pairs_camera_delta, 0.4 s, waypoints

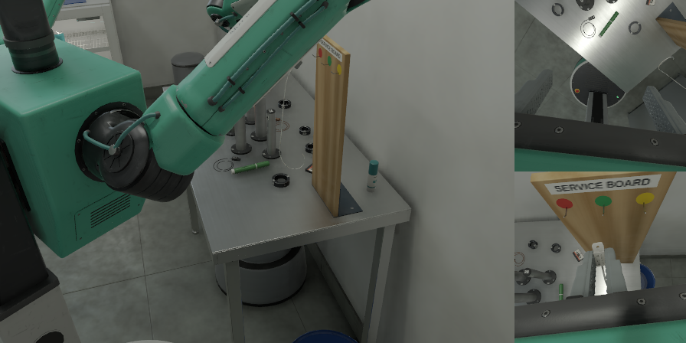R 82 -250 1075, 66 40 63, 42 50 -76, 12. L -75 -432 1183, 3 83 56, 74 36 -57, 110. Camera 821, -3 -83 -56

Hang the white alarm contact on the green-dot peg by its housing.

R: position x=+21 y=-15 z=-7 rotation rx=+1.8 ry=+9.4 rz=+0.2 grip=-12 | L: position x=+0 y=+0 z=+0 rotation rx=+0.0 ry=+0.0 rz=-0.1
